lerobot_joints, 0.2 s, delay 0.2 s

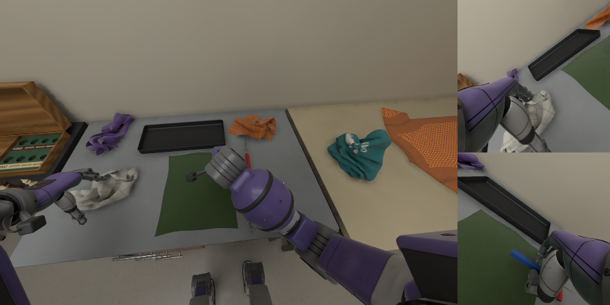R joints 35 9 -46 120 -11 -96 43, 409 1 863, 0 0 -100, 100 1 0, 5, tips 18 32 106, 18 60 108, 6 44 64, -11 43 57. L joints -20 45 37 139 48 -69 16, 316 358 925, 0 0 -100, -100 0 0, 96, tips 15 12 123, 21 -106 124, 4 -106 125, -13 -107 122. Torso joints 465. Base. Head -5 55. Camera 144 -7 1341, 57 -5 -82, -9 -100 0
{"right_j1.pos": 34.8, "right_j2.pos": 8.8, "right_j3.pos": -45.6, "right_j4.pos": 119.6, "right_j5.pos": -11.0, "right_j6.pos": -95.9, "right_j7.pos": 43.4, "right_grip.pos": 5, "right_thumb_x.pos": 17.8, "right_thumb_y.pos": 32.5, "right_thumb_z.pos": 106.5, "right_index_x.pos": 18.2, "right_index_y.pos": 59.6, "right_index_z.pos": 107.5, "right_middle_x.pos": 6.2, "right_middle_y.pos": 44.4, "right_middle_z.pos": 64.5, "right_ring_x.pos": -10.6, "right_ring_y.pos": 42.5, "right_ring_z.pos": 57.0, "left_j1.pos": -20.1, "left_j2.pos": 45.0, "left_j3.pos": 36.9, "left_j4.pos": 139.3, "left_j5.pos": 48.2, "left_j6.pos": -69.0, "left_j7.pos": 16.1, "left_grip.pos": 100, "left_thumb_x.pos": 15.0, "left_thumb_y.pos": 12.0, "left_thumb_z.pos": 123.1, "left_index_x.pos": 21.1, "left_index_y.pos": -105.7, "left_index_z.pos": 124.2, "left_middle_x.pos": 4.0, "left_middle_y.pos": -106.2, "left_middle_z.pos": 125.3, "left_ring_x.pos": -12.6, "left_ring_y.pos": -106.9, "left_ring_z.pos": 121.5, "t1.pos": 464.5, "forward.pos": 0.0, "left.pos": 0.0, "turn_left.pos": 0.0, "pan.pos": -4.9, "tilt.pos": 54.9}

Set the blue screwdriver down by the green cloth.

{"right_j1.pos": 34.8, "right_j2.pos": 8.9, "right_j3.pos": -45.5, "right_j4.pos": 119.4, "right_j5.pos": -10.9, "right_j6.pos": -95.7, "right_j7.pos": 43.4, "right_grip.pos": 1, "right_thumb_x.pos": 16.8, "right_thumb_y.pos": 34.5, "right_thumb_z.pos": 104.5, "right_index_x.pos": 18.9, "right_index_y.pos": 56.0, "right_index_z.pos": 106.1, "right_middle_x.pos": 6.2, "right_middle_y.pos": 44.5, "right_middle_z.pos": 64.5, "right_ring_x.pos": -10.6, "right_ring_y.pos": 42.6, "right_ring_z.pos": 57.0, "left_j1.pos": -19.8, "left_j2.pos": 45.1, "left_j3.pos": 36.6, "left_j4.pos": 139.2, "left_j5.pos": 48.1, "left_j6.pos": -69.1, "left_j7.pos": 16.3, "left_grip.pos": 100, "left_thumb_x.pos": 15.0, "left_thumb_y.pos": 12.0, "left_thumb_z.pos": 123.1, "left_index_x.pos": 21.1, "left_index_y.pos": -105.7, "left_index_z.pos": 124.2, "left_middle_x.pos": 4.0, "left_middle_y.pos": -106.2, "left_middle_z.pos": 125.3, "left_ring_x.pos": -12.6, "left_ring_y.pos": -106.9, "left_ring_z.pos": 121.5, "t1.pos": 464.5, "forward.pos": -52.0, "left.pos": 57.4, "turn_left.pos": 0.2, "pan.pos": -4.9, "tilt.pos": 54.9}
